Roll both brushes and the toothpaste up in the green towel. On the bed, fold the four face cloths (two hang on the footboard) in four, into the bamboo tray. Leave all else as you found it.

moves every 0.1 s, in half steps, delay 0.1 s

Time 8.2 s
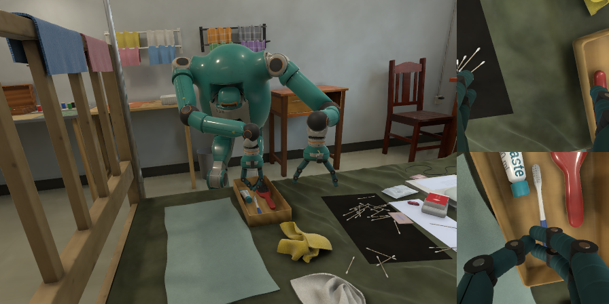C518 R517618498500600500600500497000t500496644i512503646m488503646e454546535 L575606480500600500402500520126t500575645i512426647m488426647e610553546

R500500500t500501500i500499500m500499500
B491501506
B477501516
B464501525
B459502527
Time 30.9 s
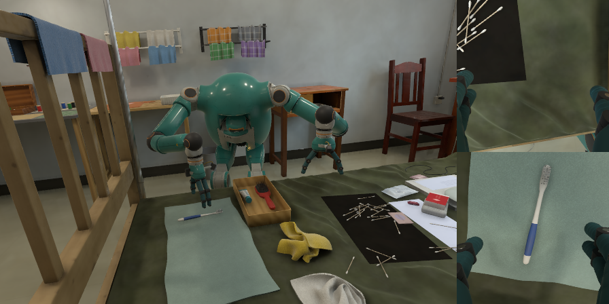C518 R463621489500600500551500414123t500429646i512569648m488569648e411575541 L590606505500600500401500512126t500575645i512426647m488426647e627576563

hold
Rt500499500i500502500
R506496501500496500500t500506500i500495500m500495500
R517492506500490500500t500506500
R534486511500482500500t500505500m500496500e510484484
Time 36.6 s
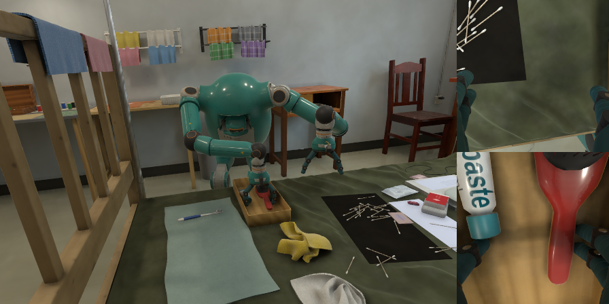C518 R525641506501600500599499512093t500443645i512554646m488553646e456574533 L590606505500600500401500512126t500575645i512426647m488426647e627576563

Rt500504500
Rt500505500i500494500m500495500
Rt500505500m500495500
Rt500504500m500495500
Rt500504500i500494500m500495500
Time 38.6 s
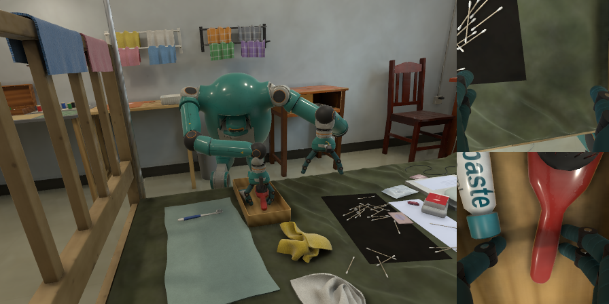C518 R525640506501600500599499512058t500462645i512537646m488537646e456574533 L590606505500600500401500512126t500575645i512426647m488426647e627576563

Rt500505500i500495500m500495500
Rt500505500m500495500
Rt500505500i500495500m500495500
Rt500505500m500495500
Rt500505500i500495500m500495500
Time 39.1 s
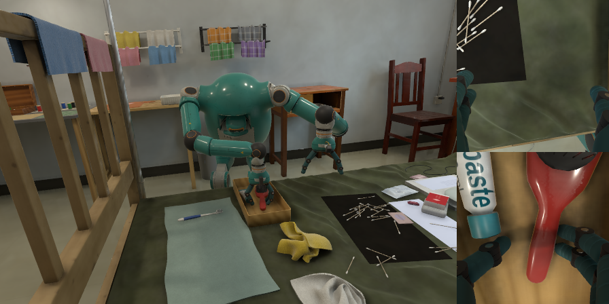C518 R525640506500600500599500512049t500467645i512534646m488532646e456574533 L590606505500600500401500512126t500575645i512426647m488426647e627576563

Rt500505500m500495500
Rt500505500i500495500m500495500
Rt500505500m500495500
Rt500505500i500495500m500495500
Rt500505500m500495500
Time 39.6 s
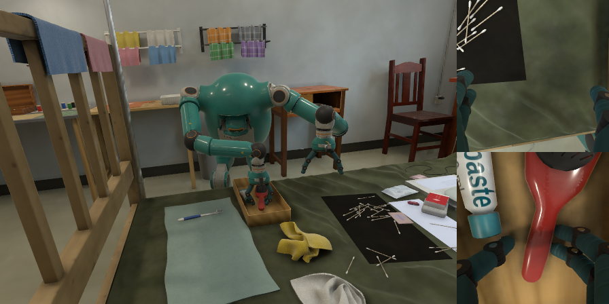C518 R525640506500600500599500512039t500471646i512531646m488526646e456574533 L590606505500600500401500512126t500575645i512426647m488426647e627576563

Rt500505500i500495500m500495500
Rt500506500m500495500
Ri500496500m500495500
Rt500506499i500496500m500495500
Rt500506499i500496500m500495500
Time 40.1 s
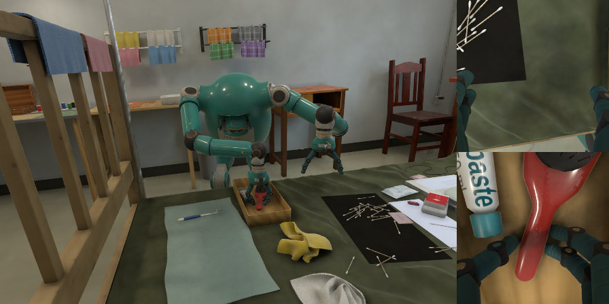C518 R524640506499600500599501512030t500475646i512525646m488519647e456574533 L590606505500600500401500512126t500575645i512426647m488426647e627576563

Ri500496500m500495500
Rt500502499i500500501m500499500
Rt500511496i500493498m500493497
Rt500521491i500486495m500486494
Rt500527488i500481493m500480492
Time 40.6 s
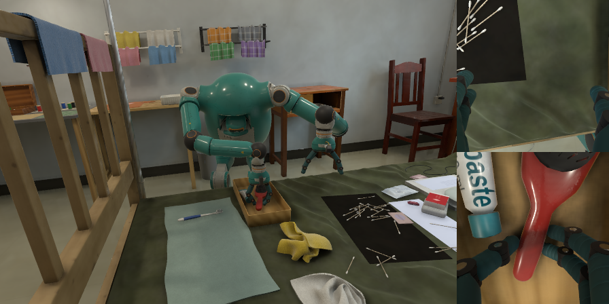C518 R525640506500600500599500512026t500477645i512523646m488517647e456574533 L590606505500600500401500512126t500575645i512426647m488426647e627576563

Rm500480492
hold
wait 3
R498504500
R500504500500502502500
R500504500500504502500
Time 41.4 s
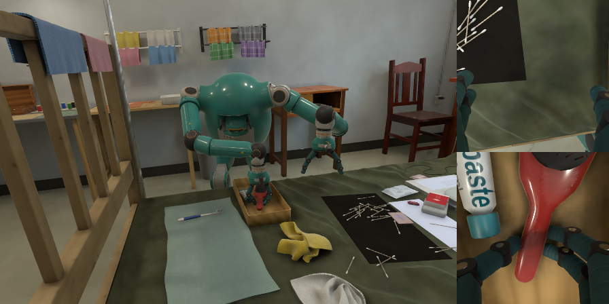C518 R525641506500600500599500512023t500479644i512522646m488517646e456574533 L590606505500600500401500512126t500575645i512426647m488426647e627576563

R500504500500504500500
R502504500500506500500
R504504499500506500500
R504504499500506500500
R504504499500506500500
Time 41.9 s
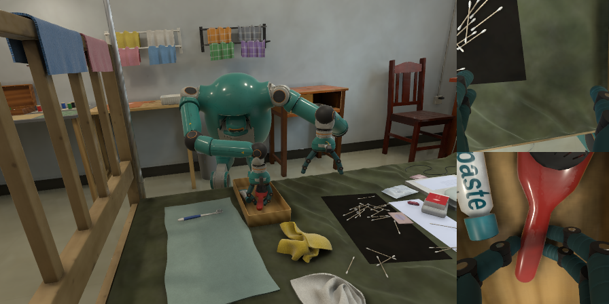C518 R525641506500600500600500508023t500479644i512521646m488516646e456574533 L590606505500600500401500512126t500575645i512426647m488426647e627576563

R504504499500506500500
R506504499500506500500
R506504501500506500500
R504504501500506500500
hold
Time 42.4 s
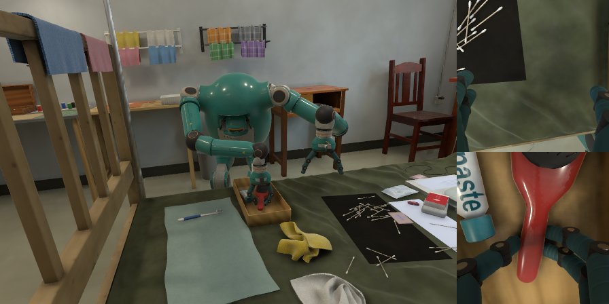C518 R526641506500600500600500504022t500479644i512520645m488516646e457574533 L590606505500600500401500512126t500575645i512426647m488426647e627576563

hold
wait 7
R502496500
R500486500
R495470497e492482489
R493460495
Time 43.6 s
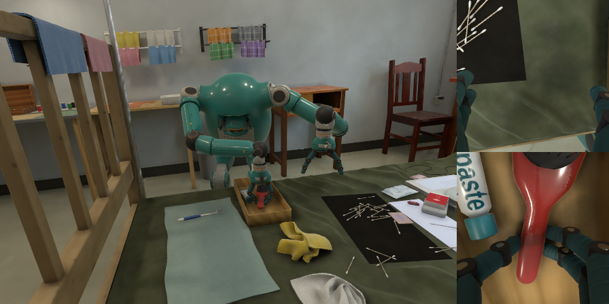C518 R526638506500600500600500503022t500479644i512520646m488517646e457573532 L590606505500600500401500512126t500575645i512426647m488426647e627576563

R493456495
R493456495
R493454493t500524490m500479491
R493456495
R497460494
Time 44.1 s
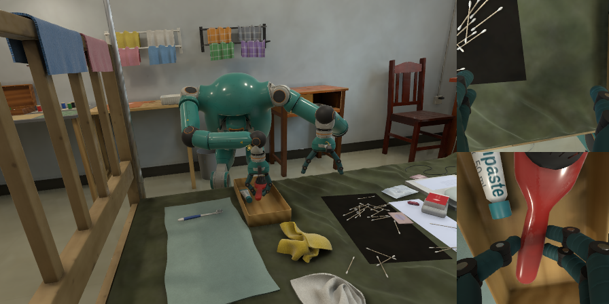C518 R524626504500600500600500502022t500479644i512520646m488517646e454568529 L590606505500600500401500512126t500575645i512426647m488426647e627576563

R497464494
R497474496
R497482496
R500490498
hold
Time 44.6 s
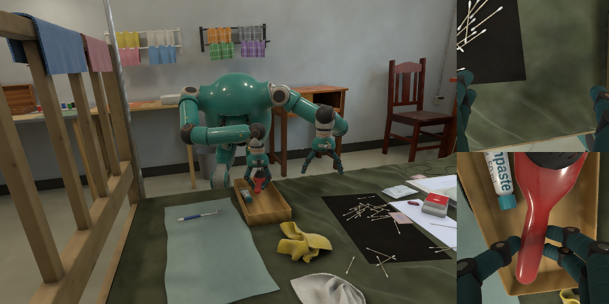C518 R524619503500600500600500502022t500479644i512520646m488517646e454565528 L590606505500600500401500512126t500575645i512426647m488426647e627576563

R500500500
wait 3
R487498494502504500500
R474496486502508500500
R456492478500514500500
R444492474500516500500
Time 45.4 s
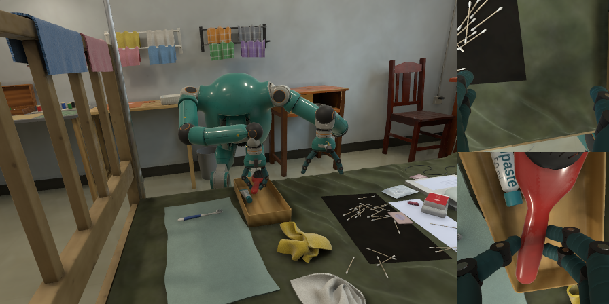C518 R518618500500600500600500496022t500479644i512520646m488517646e449565528 L590606505500600500401500512126t500575645i512426647m488426647e627576563

R437492471500518500500
R437494471502518500500
R439494472502518500500e453492499
R442496474500520500500e456492500
R442498476500524500500
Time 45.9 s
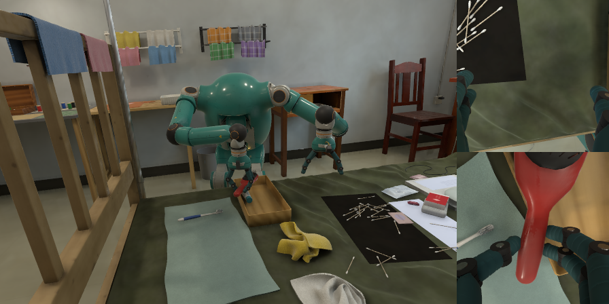C518 R502617493500600500598500479022t500479644i512520646m488517646e436564528 L590606505500600500401500512126t500575645i512426647m488426647e627576563

R444500478500526500500
R444502480500526500500
R444502480500526500500
R446504480500528500500
R448504479500528500500
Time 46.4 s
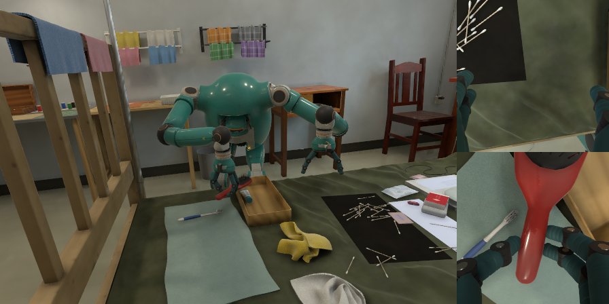C518 R487617487500600500590500455022t500479644i512520646m488517646e426565530 L590606505500600500401500512126t500575645i512426647m488426647e627576563

R449506481500528500500
R449506483500528500500
R449508483500526500500
R449508483500526500500
R451510485500528500500
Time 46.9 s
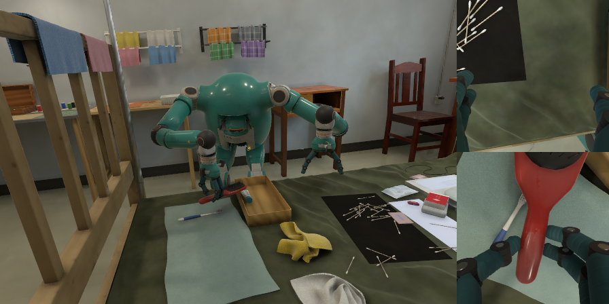C518 R474619482500600500577500436022t500479644i512520646m488517646e420565532 L590606505500600500401500512126t500575645i512426647m488426647e627576563

R451510485500528500500
R454512487502526500500
R453514485500526500500e479498509
R454518487500526500500e479500509
R452526489500526500500e480506513
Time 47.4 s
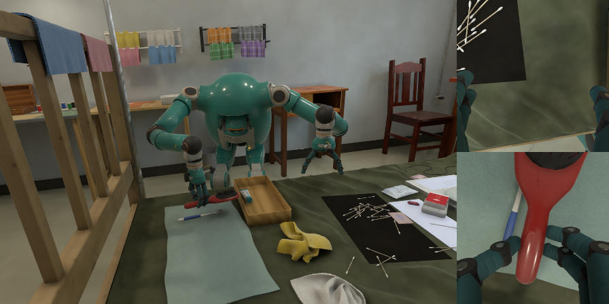C518 R461622478500600500558500419022t500479644i512520646m488517646e414566535 L590606505500600500401500512126t500575645i512426647m488426647e627576563

R454540489500524500500
R460552490500520500500
R475558496500514500500
R490552499500508500500
R498540500
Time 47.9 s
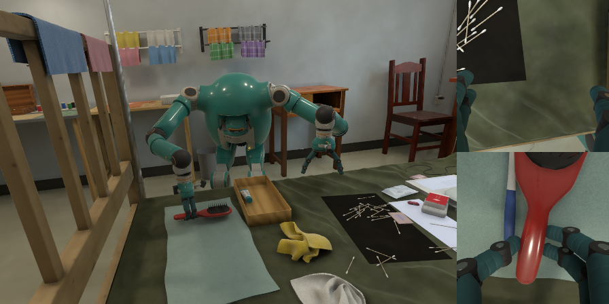C518 R452636476499600501542501409022t500479644i512520646m488517646e412571538 L590606505500600500401500512126t500575645i512426647m488426647e627576563

R500528500
R500514500
hold
hold
hold
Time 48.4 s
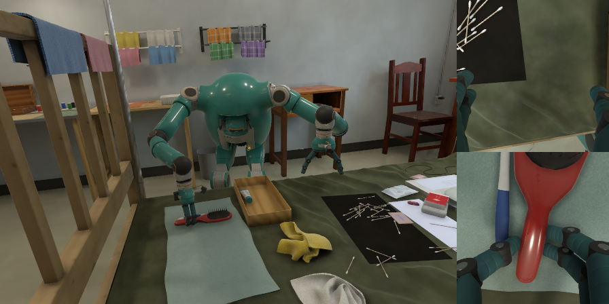C518 R452640476499600500542501409022t500479644i512520646m488517646e413572539 L590606505500600500401500512126t500575645i512426647m488426647e627576563

Rt500512496i500491497m500489496
Rt500501500i500499500m500499500
Rt500499500i500501500m500501500
Rt500498500i500503500m500503500
Rt500498500i500503500m500503500
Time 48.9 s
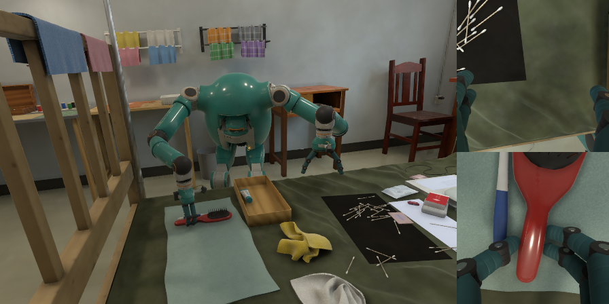C518 R452640476499600500542501409027t500476645i512522646m488519647e413572539 L590606505500600500401500512126t500575645i512426647m488426647e627576563

hold
Rt500498500i500501500
hold
Ri500499500
Rt500501500i500501500m500504500
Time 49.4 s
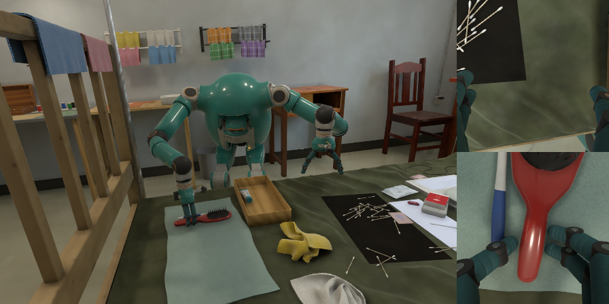C518 R452640476499600500542501409031t500474645i512524646m488521647e413572539 L590606505500600500401500512126t500575645i512426647m488426647e627576563

Rt500501500
Rt500499500m500504500
Rt500499500
hold
R502494500
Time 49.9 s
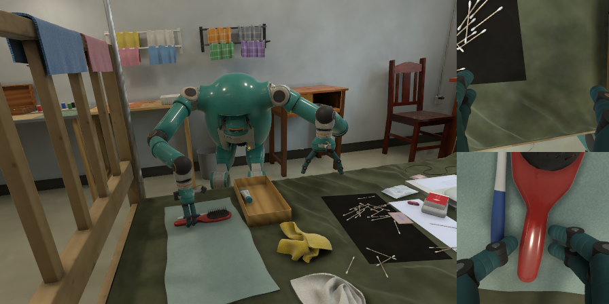C518 R451640476499600500542501409034t500474645i512525646m488525647e413572539 L590606505500600500401500512126t500575645i512426647m488426647e627576563

R502480500
R502468500t500499500
R500466500
R500474500
hold
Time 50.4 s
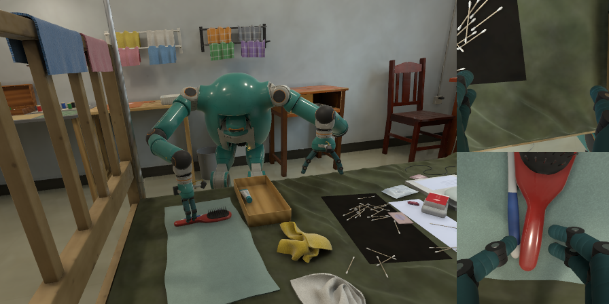C518 R452634476500600500542500409034t500473645i512525646m488525647e412571538 L590606505500600500401500512126t500575645i512426647m488426647e627576563

hold
hold
hold
R507486507500496500500t500495500i500505500m500505500
R516470514500492500500t500487500i500514500m500513500
R529452522498488500500t500480500i500521500m500521500
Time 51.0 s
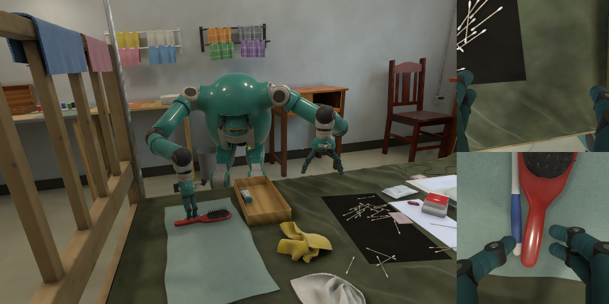C518 R454630478499600500545500410044t500468645i512530646m488530647e411569538 L590606505500600500401500512126t500575645i512426647m488426647e627576563

R539444529500482500500t500475500i500526500m500526500
R545452532500478500500t500472500i500527500m500528500e499482492
R547468533500476500500t500481500i500521500m500521499
R550482535502472500500t500488500i500512500
R554488535502468500500
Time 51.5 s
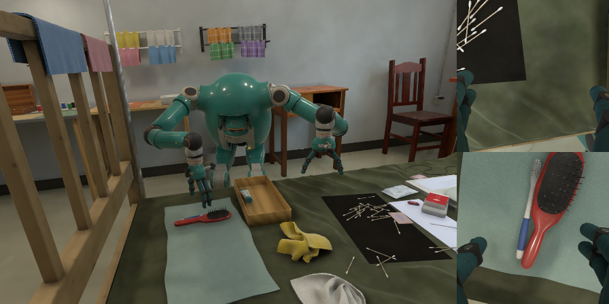C518 R466619486500600500562500422111t500435646i512564647m488564647e411566536 L590606505500600500401500512126t500575645i512426647m488426647e627576563

R556490534500468500500t500498500m500501500
R558490534500468500500
R558492536502468500500
R558492536502468500500
R560494536500468500500
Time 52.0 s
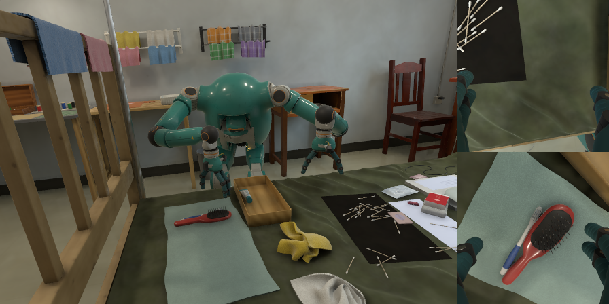C518 R479617495500600500581500442114t500433646i512565647m488565647e416567534 L590606505500600500401500512126t500575645i512426647m488426647e627576563

R562496535500470500500
R562496537500470500500
R560496538500468500500
R560496538500468500500
R560498540502468500500
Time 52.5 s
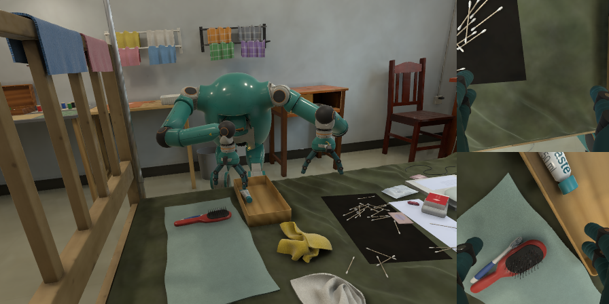C518 R497616506499600500596500471114t500433646i512565647m488565647e428568531 L590606505500600500401500512126t500575645i512426647m488426647e627576563

R560500540502468500500
R558502540500468500500
R558512540500470500500
R557524542500470500500
R552532541500472500500
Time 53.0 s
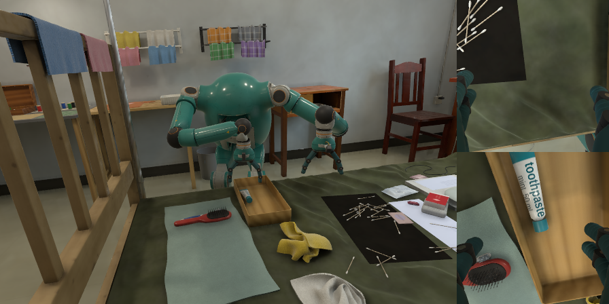C518 R513618517499600500600501500114t500433646i512565647m488565647e441569530 L590606505500600500401500512126t500575645i512426647m488426647e627576563

R546532536500474500500
R534526527500482500500
R525518519500488498500
R512510510500494498500e506498499
R503504504
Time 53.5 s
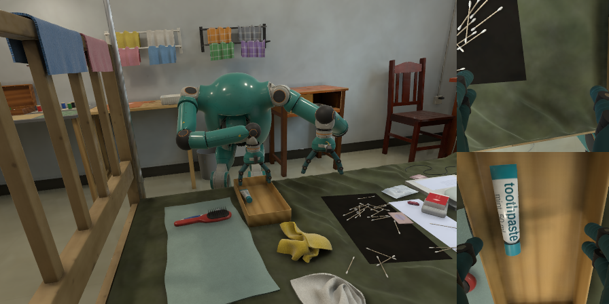C518 R521624524500600500599500516114t500433646i512565647m488565647e448572531 L590606505500600500401500512126t500575645i512426647m488426647e627576563

hold
hold
R500508498
R499516496
R499528496
R499536496500502500500
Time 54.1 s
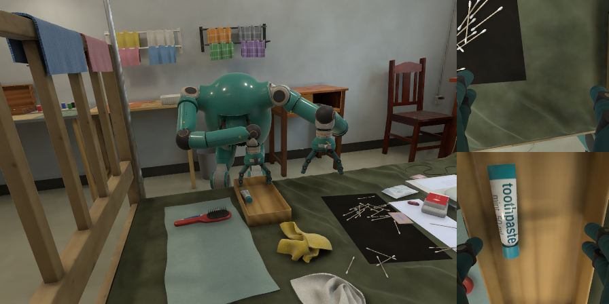C518 R521627524500600500599500515114t500433646i512565647m488565647e447573531 L590606505500600500401500512126t500575645i512426647m488426647e627576563

R500542498
R500542500
R500538500
R500532500
R500524500
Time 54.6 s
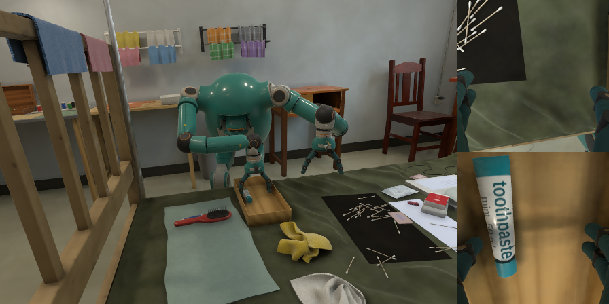C518 R521637523500600500599500514114t500433646i512565647m488565647e448577534 L590606505500600500401500512126t500575645i512426647m488426647e627576563

R500516500
R500508500
hold
R500500500
hold
Rt500505500i500496500m500496500
Rt500506500m500495500
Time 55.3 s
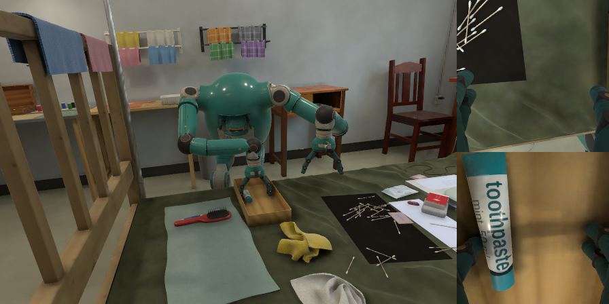C518 R521640523500600500599500515114t500434646i512565647m488565647e448578535 L590606505500600500401500512126t500575645i512426647m488426647e627576563

Ri500496500m500495500
Ri500496500m500495500
Rt500501500i500496500m500495500
Rt500502500i500496500m500495500
Rt500503500i500495500m500495500
